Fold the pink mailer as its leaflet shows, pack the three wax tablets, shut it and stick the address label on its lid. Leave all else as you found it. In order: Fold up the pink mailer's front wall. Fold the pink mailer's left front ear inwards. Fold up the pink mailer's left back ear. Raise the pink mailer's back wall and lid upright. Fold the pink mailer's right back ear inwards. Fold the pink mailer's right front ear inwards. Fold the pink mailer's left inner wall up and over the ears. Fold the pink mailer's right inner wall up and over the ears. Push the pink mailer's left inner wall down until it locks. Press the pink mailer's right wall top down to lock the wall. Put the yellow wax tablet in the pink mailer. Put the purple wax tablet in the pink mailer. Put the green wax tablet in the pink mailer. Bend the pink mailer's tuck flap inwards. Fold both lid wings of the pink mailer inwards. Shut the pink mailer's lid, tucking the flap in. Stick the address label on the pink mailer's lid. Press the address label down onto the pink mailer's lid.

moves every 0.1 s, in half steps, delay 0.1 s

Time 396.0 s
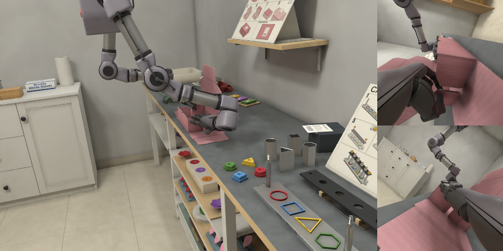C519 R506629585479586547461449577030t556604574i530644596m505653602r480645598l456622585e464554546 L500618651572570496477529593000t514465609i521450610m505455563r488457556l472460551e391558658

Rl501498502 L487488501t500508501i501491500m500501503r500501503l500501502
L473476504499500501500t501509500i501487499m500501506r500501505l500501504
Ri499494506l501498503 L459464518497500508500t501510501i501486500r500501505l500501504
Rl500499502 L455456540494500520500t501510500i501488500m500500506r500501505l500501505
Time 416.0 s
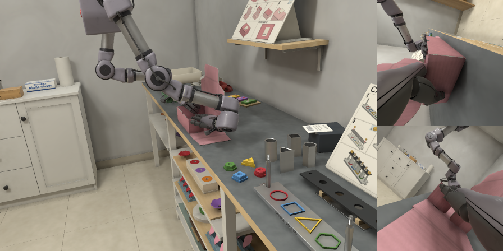C519 R506629585479585548461448576029t556604574i530644596m505653602r480645598l456621586e465553546 L497620651569572511475509596009t515454623i523430624m505430626r487429621l467427609e390556647

L499500490496498499500
Ri499494507l501499502 L499502490496498499500t500495499r500501500l500502500
Ri499495506l501499502 L500502489494500500500t500493498m500502500r500502500l500502500
Rl501499502 Lt501490497i500502499m500502499r500503500l501503500
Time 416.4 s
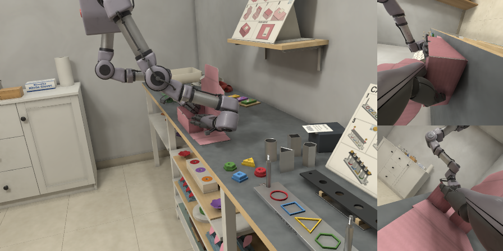C519 R506630585479585548461448576029t556604574i530643597m505653602r480645598l456622585e465553546 L497620650569572510474512596013t514458625i523430625m505430626r487429621l467429609e390556646

Lt502488496i500503499r500503500l501503500
Rl501498502 Lt502486495r500503500l501503500
Rl501498502 Lt503485494l501503500
Rl501498502 Lt503483494r500502500
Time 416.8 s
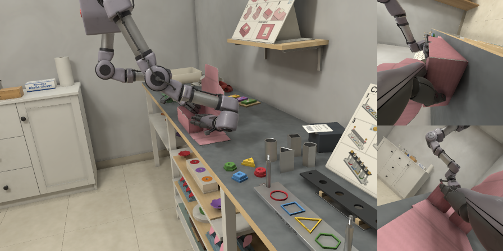C519 R506629585480585548461448576029t556604574i530643597m505653602r480645598l456623585e465553546 L498620650569572509474513596013t514459625i522431624m505431625r487432621l468432609e390556646

Rl501498503 Lt503483493r500503500l501502500
Rl501497503 Lt499504500i499506500m500507500r501507500l501507500
Lt497514501i499506501m500507501r501506501
Rl501497503 Lt498514500r501506501
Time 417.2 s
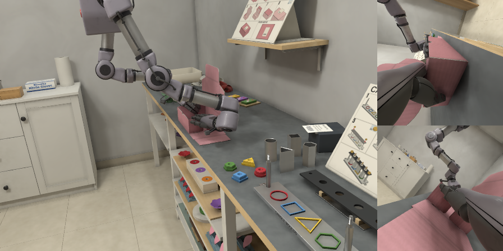C519 R506629585479585548461448576029t556604574i530643597m505653602r480645598l456622585e465553546 L498620650569572509474513596012t513461625i522434624m505434625r488434622l468435610e390556646

Rl501497504 Lt497515500i500503500m500507501r501506501l501504500
Lt499506501i500503500m500507501r501506501l501503500
Lt500498501i500503500r501507500l501504500
Rl501499502 Lt501494500m500508499r501508499l501504499
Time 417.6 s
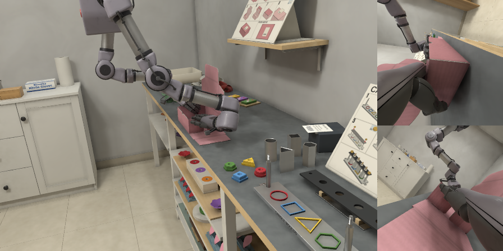C519 R506629584479586547461448576029t556604574i530643597m505653602r480645598l456621587e465553546 L498620649569572508475513596022t510476626i522438625m505440628r488440624l469439610e390556646

Rl501500501 Lt501494500m500508498
Lr500505498
Rl501499501 Lm500504499
Rl501498502
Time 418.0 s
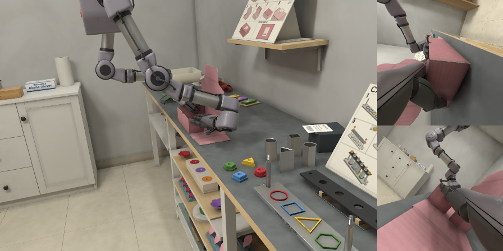C519 R507629584480586548461448576029t556604574i530643597m505653602r480645598l455623584e465553546 L498620648569572508475513596012t512469626i522440625m505446627r488444623l470441609e390556646

Lm500503499r500503499l500501500
Rl501498502
Lt503490498i500501500m500504498r500504498l500499500
Lt503488498i500504500
Rl501498503 Lt503492498
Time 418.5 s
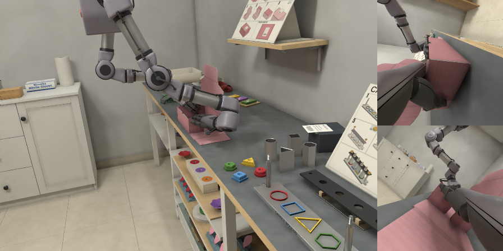C519 R506630584479586547461448576029t556604574i530643597m505653602r480645598l456621586e465553546 L498620648569572508475513596010t512468626i522440625m505446627r488444623l469441609e390556646

Rl501499502 Li500504500l500501500
Rl501499502 Li500504500r500504498l500501500
Rl501499502 Lt502494499i500504500
Rl501498502 L496502504t502495499i500505500
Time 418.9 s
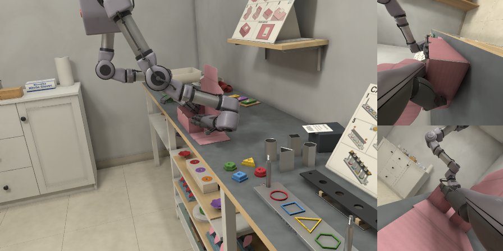C519 R506629584479586547461448576029t556604574i530643597m505653602r480645598l456622585e465553546 L498620649569572508475513596007t513466625i521444625m505445627r488444623l469440609e390556646

Rl501498503 Lt503488497i500502499m500505497
Lt504476491i499508496m500509495r500505498l500502500
Rl501498502 Lt506465485i499513493m500512494r501506497
Lt506464483i499515493m500513494r501507497l500503499
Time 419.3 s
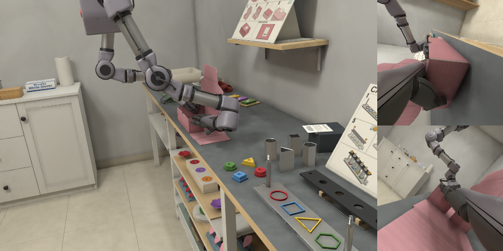C519 R507629585479586548461448576029t556604574i530643597m505653602r480645598l455623584e465553546 L498620649569572508475513596005t513466625i521446625m505445627r488443623l469440610e390556646

L497502503t506466485i499514494l500504499
R494504500 L499506501t506469486i499512494m500512494
R494494500l501499501 L500512503t506471488i499512495r500506497l500502500
R496488501l501499501 L500516503t506472489i499511496m500511495
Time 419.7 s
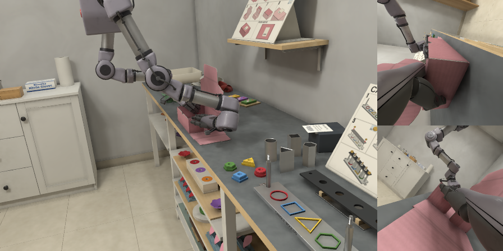C519 R506629584479586547461448577029t556604574i530643598m505653602r480645598l456621586e465554546 L498621649569572509475513596003t512464625i521447625m505445627r488443623l469441609e390556646

R496484501l500501499 L500520503t506473489i499510496
R499488501i500497503l500502498 Lm500510495r500504498l500503499
Ri500503496 Lm500510495
Ri501505494 Lt506475490
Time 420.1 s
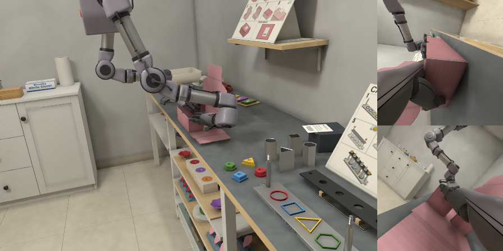C519 R506626585479586546461450577026t556604574i530637604m505653602r480645598l456621586e461555544 L498621649570571509475513596003t511464625i521446625m505445627r488443622l469441610e390556646

Ri501506493 Lr500504499l500502500
Li499510496
Lt506479492i499509496m500509496r500503499l500501500
L501520501t503491498i500504499m500504499r500502499
